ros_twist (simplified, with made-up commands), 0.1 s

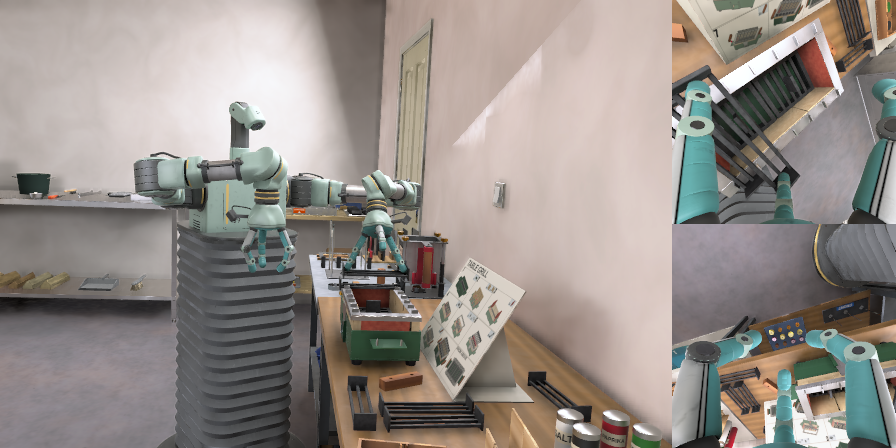R 546 -138 240, 0 0 -100, -26 96 0, 58, tips 0 -37 147, 32 18 147, -32 19 147. L 530 208 219, 44 -24 -87, 76 -41 50, 142, tips 0 100 134, 81 -45 143, -79 -45 144. Base. Camera 1809 -721 517, -84 52 -12, 52 85 4

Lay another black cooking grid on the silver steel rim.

right_twist: {linear: {x: 0.000, y: 0.004, z: 0.000}, angular: {x: 0.00, y: 0.00, z: 0.00}}
right_gripper: {position: 0.058}
right_thumb: {thumb_x: 0.000, thumb_y: 0.000, thumb_z: 0.000}
right_index: {index_x: 0.000, index_y: 0.000, index_z: 0.000}
right_middle: {middle_x: 0.000, middle_y: 0.000, middle_z: 0.000}
left_twist: {linear: {x: -0.004, y: 0.004, z: -0.003}, angular: {x: 0.00, y: 0.00, z: 0.00}}
left_gripper: {position: 0.142}
left_thumb: {thumb_x: 0.000, thumb_y: 0.000, thumb_z: 0.000}
left_index: {index_x: 0.000, index_y: 0.000, index_z: 0.000}
left_middle: {middle_x: 0.000, middle_y: 0.000, middle_z: 0.000}
cmd_vel: {linear: {x: 0.000, y: 0.000}, angular: {z: 0.00}}
